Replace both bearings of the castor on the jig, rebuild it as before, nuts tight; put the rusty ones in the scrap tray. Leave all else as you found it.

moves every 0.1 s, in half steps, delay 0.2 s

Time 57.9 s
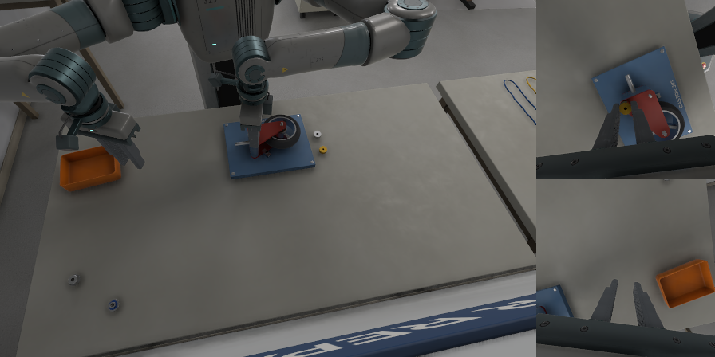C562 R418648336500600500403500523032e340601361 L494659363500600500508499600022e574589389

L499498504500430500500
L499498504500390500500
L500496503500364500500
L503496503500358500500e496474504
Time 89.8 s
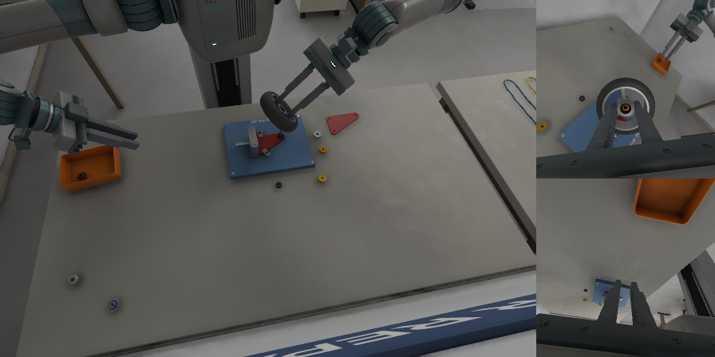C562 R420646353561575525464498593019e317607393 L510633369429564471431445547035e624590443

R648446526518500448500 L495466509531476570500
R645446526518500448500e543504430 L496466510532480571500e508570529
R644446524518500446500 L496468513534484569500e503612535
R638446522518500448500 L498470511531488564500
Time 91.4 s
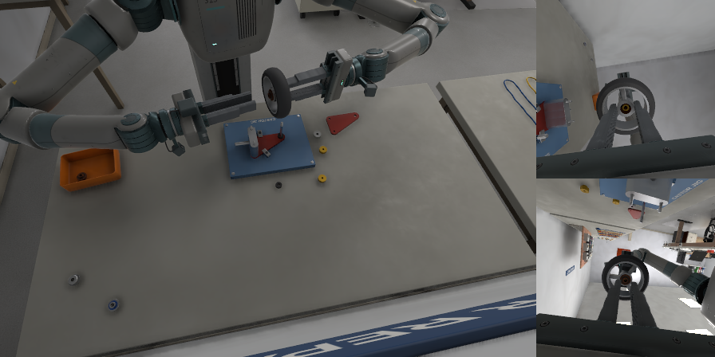C562 R494622367592500538462500592019e348630356 L508622372408500462500400500035e628632460

hold
hold
hold
hold
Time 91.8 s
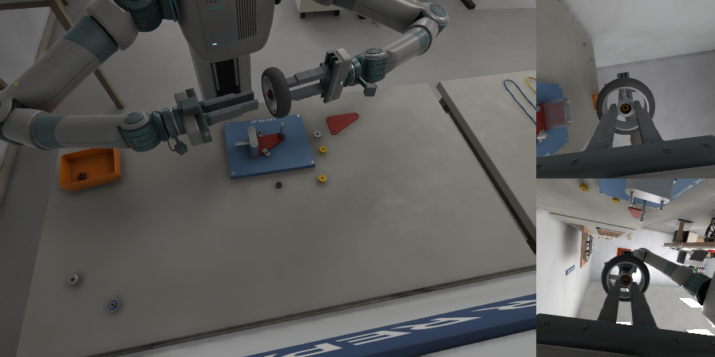C562 R495622367592500538462500592019e349630356 L508622372408500462500400500035e628631460

hold
R509500505
R522498512e525512485
R536498517e537520477
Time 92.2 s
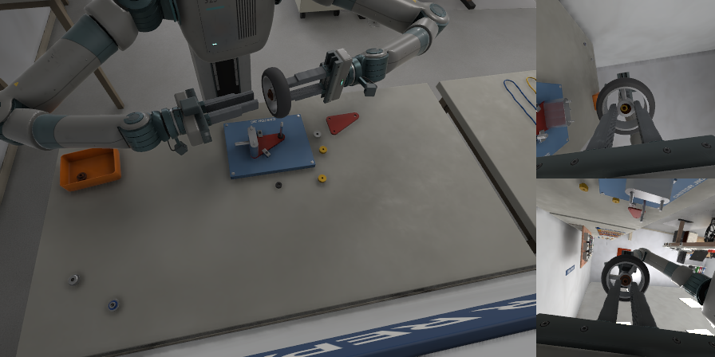C562 R495622367592500538462500592019e349630356 L508622372408500462500400500035e628631460

R542498520e542526476
R536498517500500500500e539520479
R527498515e529516483
R516496509e521510489
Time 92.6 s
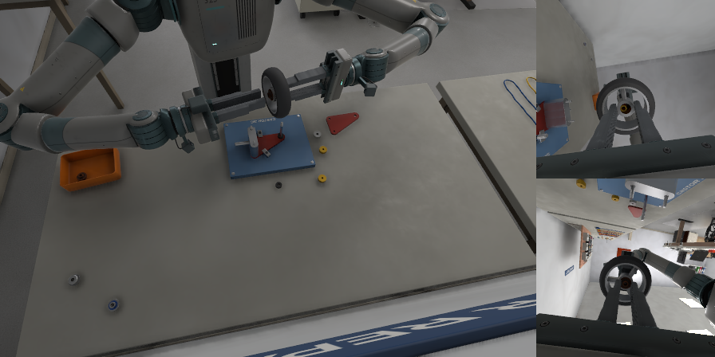C562 R500622369592500538462500592019e353632353 L508622372408500462500400500035e628631460

Re511514497
hold
R500500503
hold
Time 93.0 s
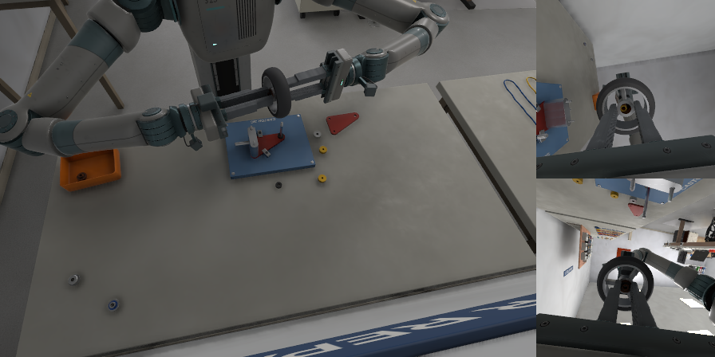C562 R503622371592500538462500592019e357634351 L508622372408500462500400500035e628632460

R500500503500500500481
R500498503
hold
hold
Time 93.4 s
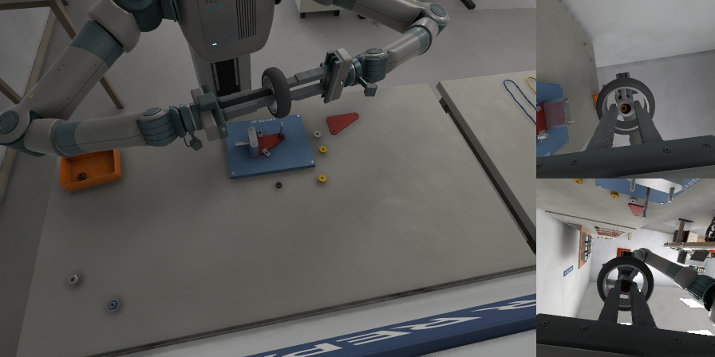C562 R503622371592500538462500592012e357635351 L508622372408500462500400500035e628631460

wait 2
R493498499
R484498496
R477498492e485518516
R473498491e482518519
R471498490e482516519
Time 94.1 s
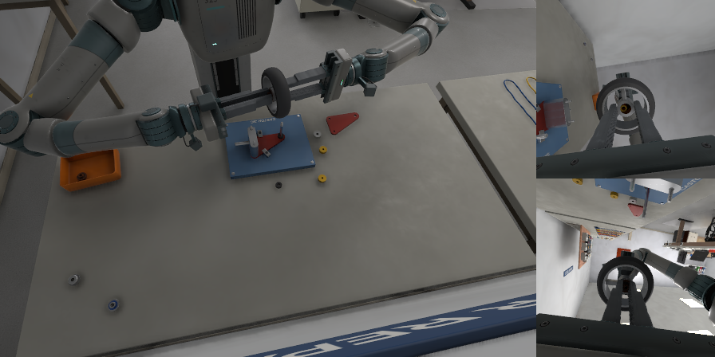C562 R503622370592500538462500592012e357635351 L508622372408500462500400500035e628631460

R470498488
R467498486
R465498484
R468498484
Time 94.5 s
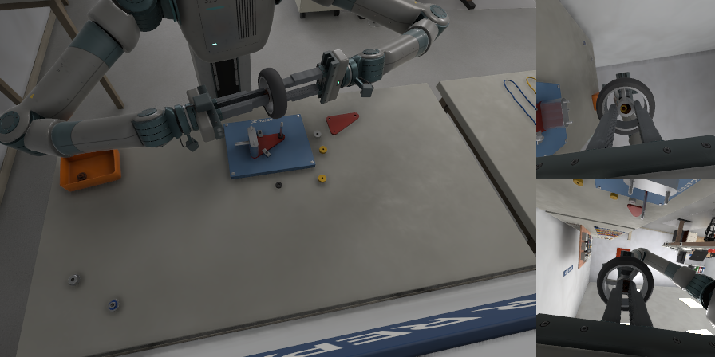C562 R501622370592500539461500592012e355638353 L506622372407500462500400500035e627631458

hold
hold
hold
R500498503
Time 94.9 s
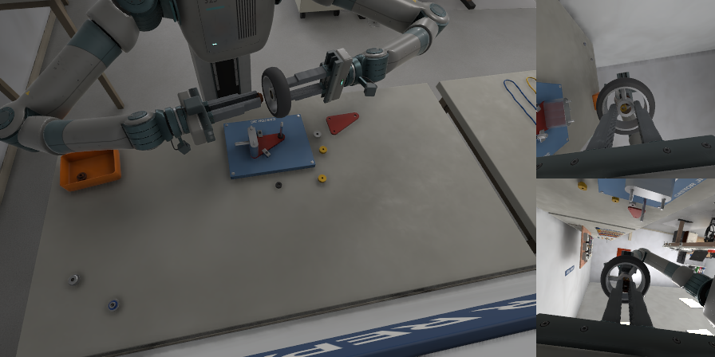C562 R496622368592500538462500592012e351638356 L508622372408500462500400500035e628632460

hold
hold
R499496504
hold
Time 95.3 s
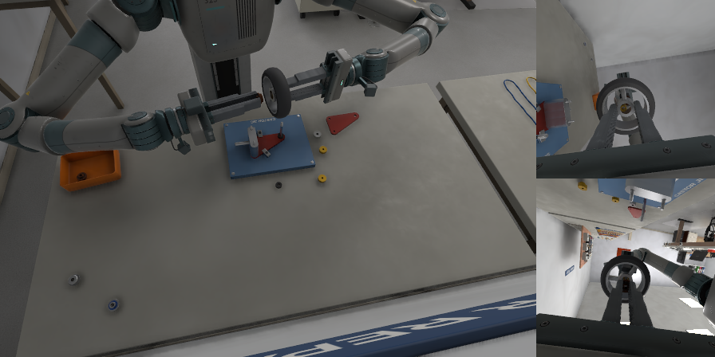C562 R496622368592500538462500592012e352638356 L508622372408500462500400500035e628632460

hold
R500498503
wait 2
R487498499
R470500491499500501500e481514521
R437504485496500507500e455496537
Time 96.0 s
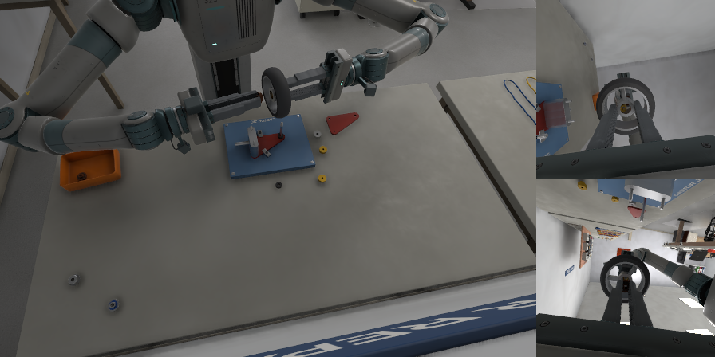C562 R496622368592500538462500592012e352638356 L508622372408500462500400500035e628632460

R406512481494500516500e430464552
R378524482488500530500
R359534487483498542500
R348540490479498552500
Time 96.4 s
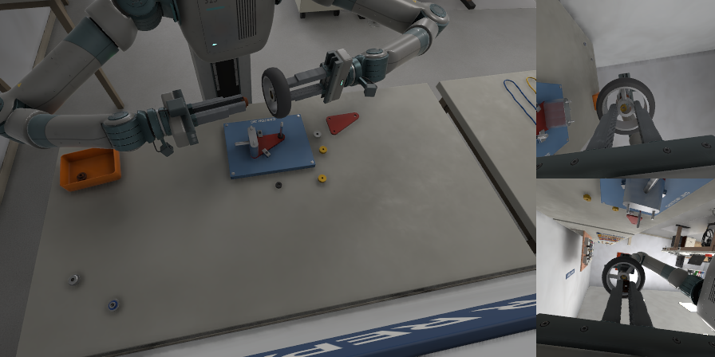C562 R485624365592506538462500593012e344636361 L508622372408500462500400500035e628632460

R345542490479498555500
R341542489478500556500
R341542489478500556500
R340542488478500556500
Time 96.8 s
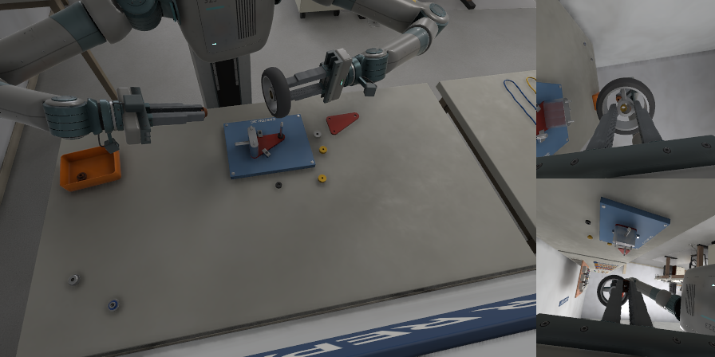C562 R459631362586537535462500592012e328619375 L508622372408500462500400500035e628632460

R340540488478498556500
R337540488478498556500
R335538486478498556500
R334538485478500556500e480462560
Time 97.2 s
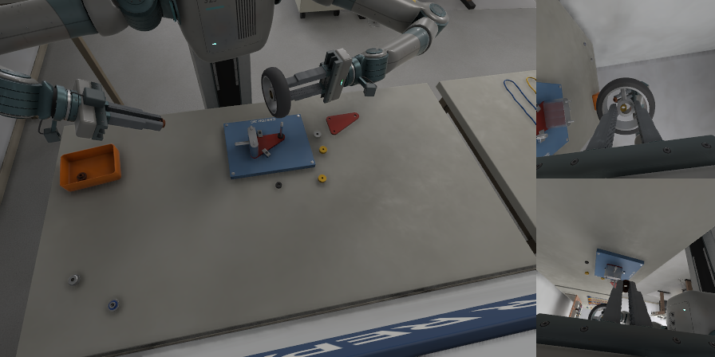C562 R431638359569567528462500593012e318605390 L508622372408500462500400500035e628632460

R334536485478500556500e484464559
R334536485478500556500e487468556
R334536485480500557500e488460557
R334538485478500556500e492462555
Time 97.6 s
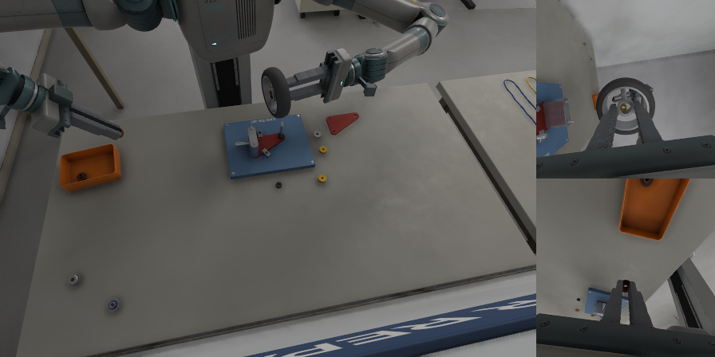C562 R402645356544588518462500592012e314597403 L508622372408500462500400500035e628632460

R340544485478500556500e494456557
R367560488481498547500e496466545
R402574491484498537500e500474527
R445574495492498523500e499492507
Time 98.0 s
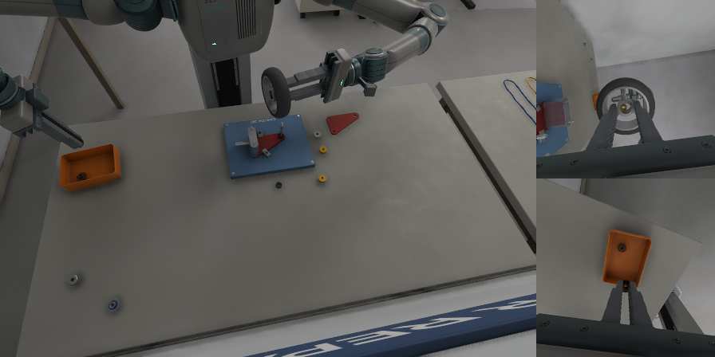C562 R374652353513599505462500593012e312589414 L508622372408500462500400500035e628632460

R474556498e500500497
R493530502
R500512503499500501500
hold
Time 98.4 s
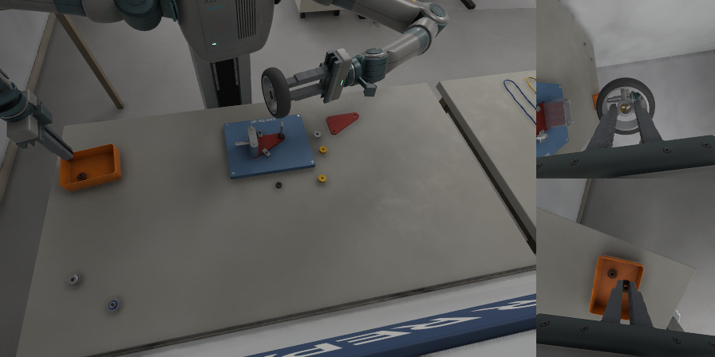C562 R364664351500600501462499592012e312586417 L508622372408500462500400500035e628632460

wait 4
R501498501
hold
hold
R501496501
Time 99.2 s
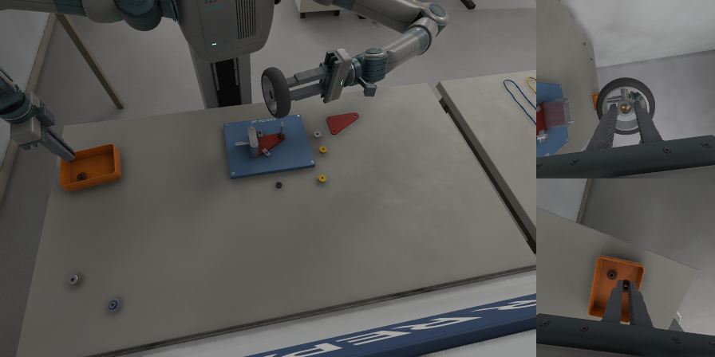C562 R364665351500600500462499592012e312586417 L508622372408500462500400500035e628632460

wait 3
R500512503
R500530503499500499500
R500556503
R501568501
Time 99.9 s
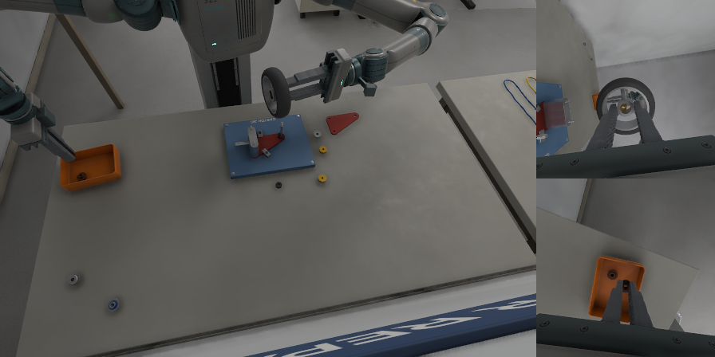C562 R364666351500600501462499592012e312586417 L508622372408500462500400500035e628632460

R501562501
R500542503
R500522503
R500508503499500501510
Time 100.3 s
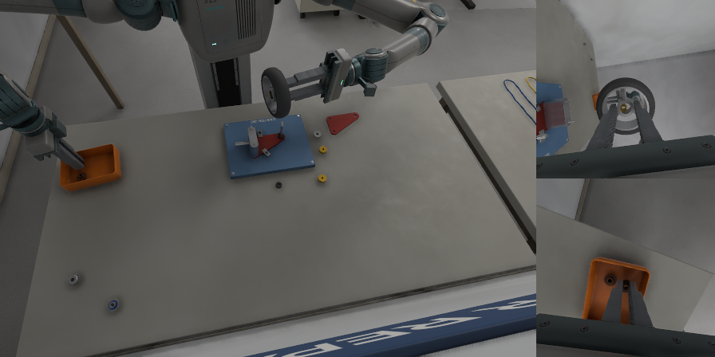C562 R364677351500600500462500592012e312587415 L508622372408500462500400500035e628632460

hold
R500498503500500500500
hold
hold
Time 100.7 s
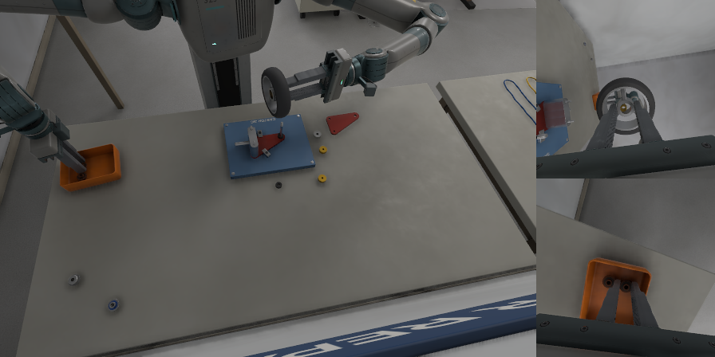C562 R364679351500600500462500592022e312587414 L508622372408500462500400500035e628632460

hold
hold
R501484501
R501470501
R501446499
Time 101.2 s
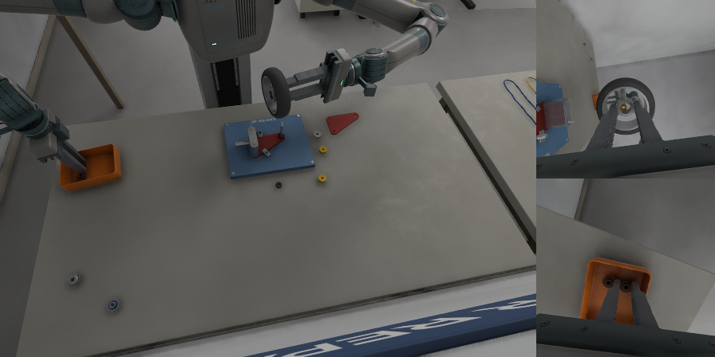C562 R364679351500600500462500592022e312587414 L508622372408500462500400500035e628632460

R507432490
R522440455
R542462416500500500514
R559486383
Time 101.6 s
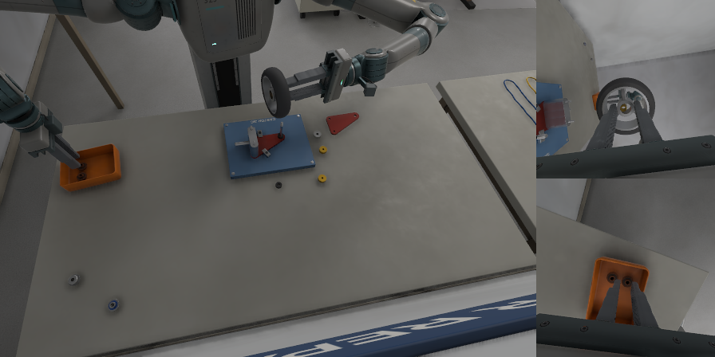C562 R365670350500600500462500592022e312586415 L508622372408500462500400500035e628632460

R566498370
R567504366
R569504367e575614354
R570508366e590596359
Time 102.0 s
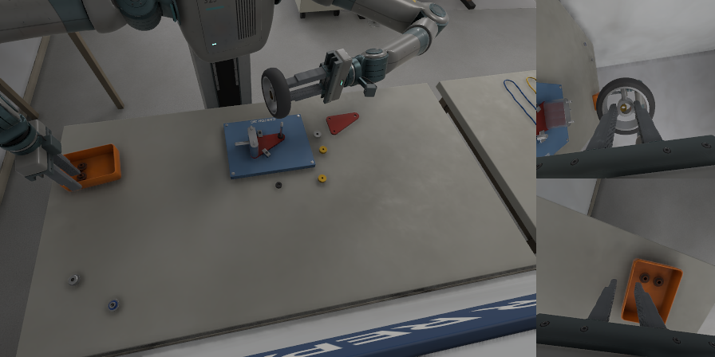C562 R375667330500600501462500592036e316601396 L508622372408500462500400500035e628632460

R569508364e600580369
R569510364e607568379
R569510364e615552385
R569510364e616524392
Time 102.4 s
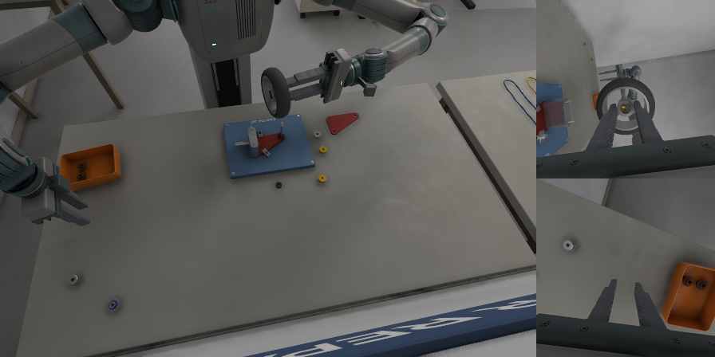C562 R387669306501600501462499592036e330618372 L508622372408500462500400500035e628632460

R569510364e619506401
R567508363e627492405
R566508365
R560508373
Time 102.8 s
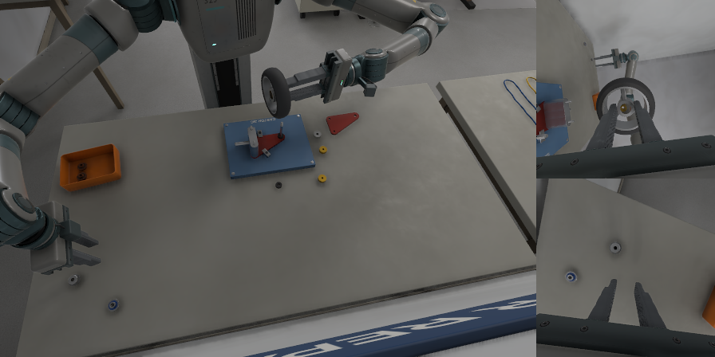C562 R399671283501600502462499592036e350625353 L508622372408500462500400500035e628632460

R554508389
R539508416
R523508445
R509504473
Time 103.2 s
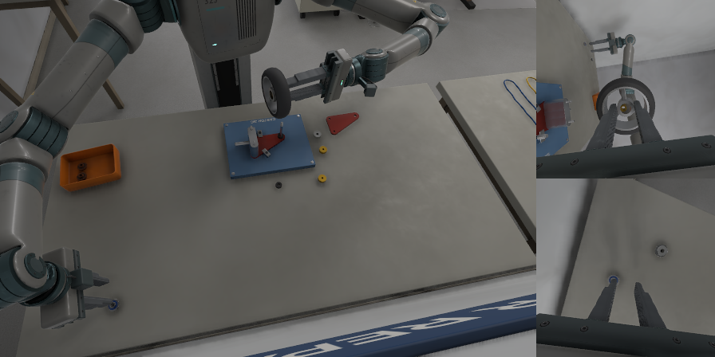C562 R410673262501600502462499592036e374622339 L508622372408500462500400500035e628631460

R500502489
hold
hold
hold
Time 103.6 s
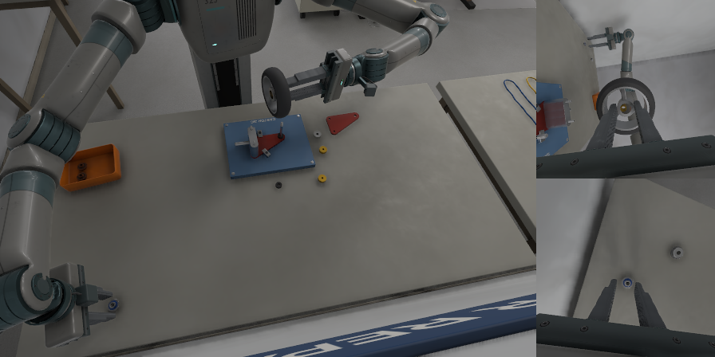C562 R412674256500600501462500592036e383620335 L508622372408500462500400500035e628631460

R500502506500500500483
R499508510
R498516511
R499522510
R499522507
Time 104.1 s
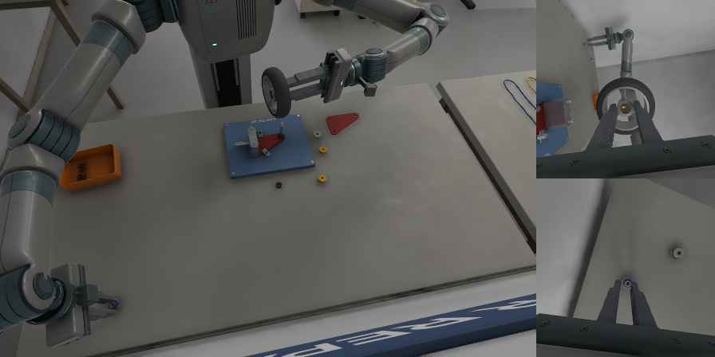C562 R412675256500600500462500592019e383621336 L508622372408500462500400500035e628632460

R500518503
R500510503
R500504503
R500500503
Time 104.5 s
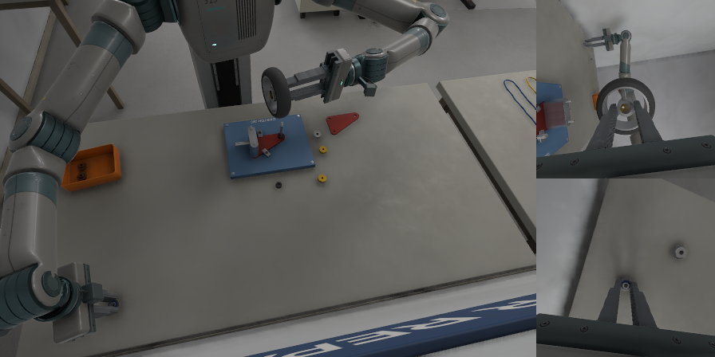C562 R412679257500600500462500592019e382623336 L508622372408500462500400500035e628632460

hold
R500500503499500501481
hold
hold
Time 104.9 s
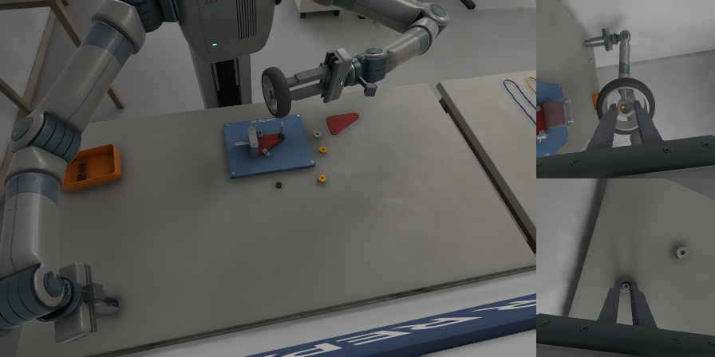C562 R412680257500600500462500592019e382624336 L508622372408500462500400500035e628631460

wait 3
R499486504
R502470507
R512442522500500497500
R528424543503500494500
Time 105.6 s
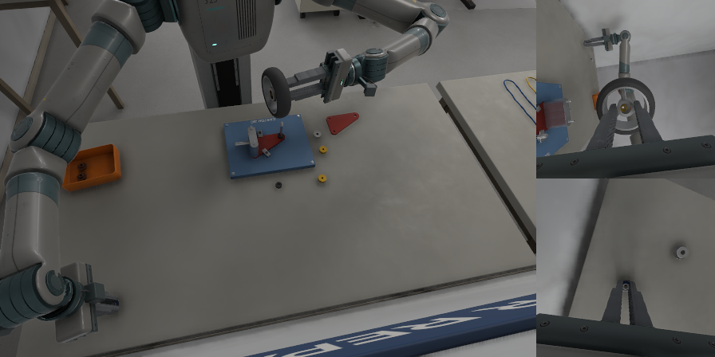C562 R412680257499600500462500592012e381624336 L508622372408500462500400500035e628632460

R555420576506500484500e467490513
R576430600512500473500e453490519
R589442621517500458500e440504526
R595446629522500450500e444516528
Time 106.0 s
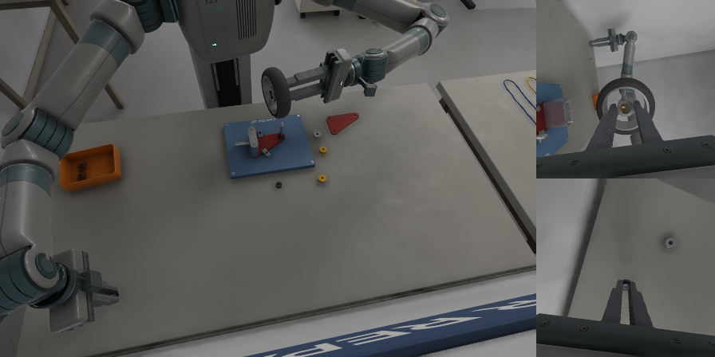C562 R417669263503600500462501592012e377621337 L508622372408500462500400500035e628631460

R600448631523500445500e447528530
R600446631525500444500
R600444628525500444500
R598442629525500444500
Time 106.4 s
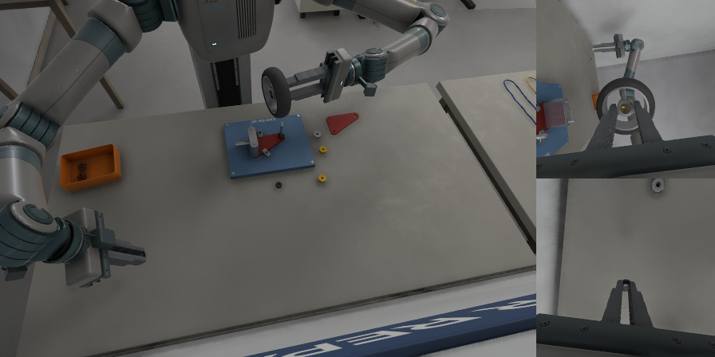C562 R432660284528595510462501593012e366623343 L508622372408500462500400500035e628631460

R598440629523498445500
R598440629523498445500
R597438628523498445500
R595438627525500444500
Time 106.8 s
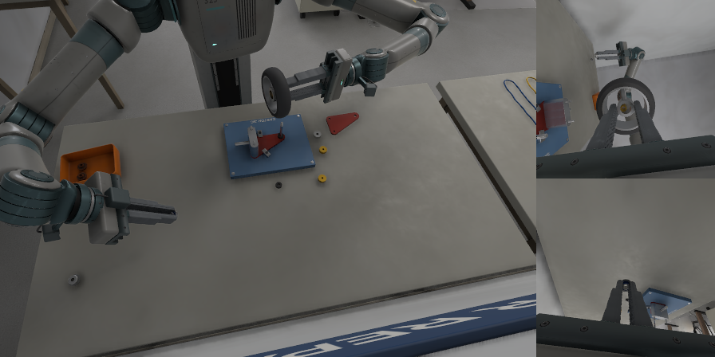C562 R449650307556580522462501593012e358630349 L508622372408500462500400500035e628632460

R594436625523500443500
R591436625523500443500
R591436625522500444500
R590436624523500445500
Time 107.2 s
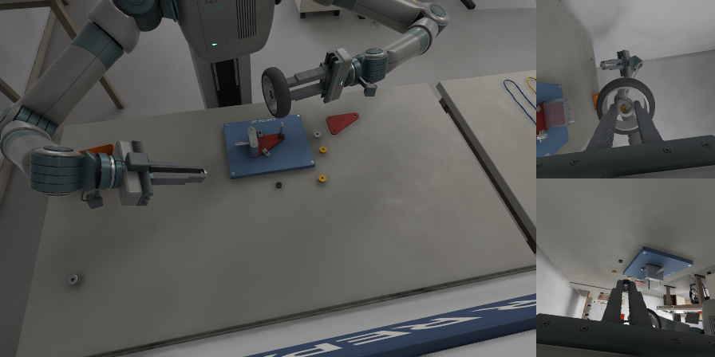C562 R466640329578555532462500593012e352639355 L508622372408500462500400500035e628632460

R590436624523500445500
R588436620522500447500
R586446607517500458500
R581458589512500470500
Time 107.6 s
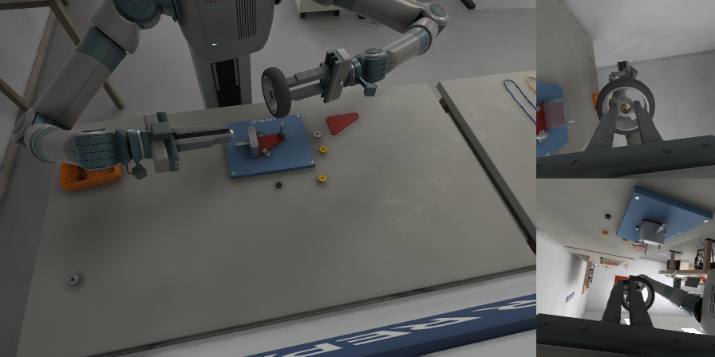C562 R481630350590523537462500593012e353651361 L508622372408500462500400500035e628632460

R567480563508498483500
R547494535
R481504482501500501500
L488496495
